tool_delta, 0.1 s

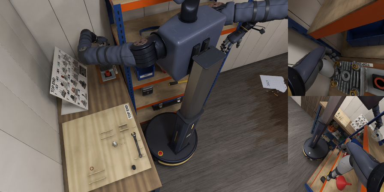R 569 893 963, 0 100 0, -88 0 -47, 96, tips 15 -12 123, 21 106 124, 4 106 125, -13 107 122, -28 104 102. L -333 950 1060, -1 100 -1, -58 -1 -81, 28, tips 15 -24 124, 24 -68 125, 6 -67 125, -10 -42 59, -22 -41 54. Base. Camera 1135, -3 83 55, 100 4 0

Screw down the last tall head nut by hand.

R500499500t500500500i500500500m500500500r500500500 L500499499500499464501t500499501i500498500m500498500r500502505l500500503 B500500500
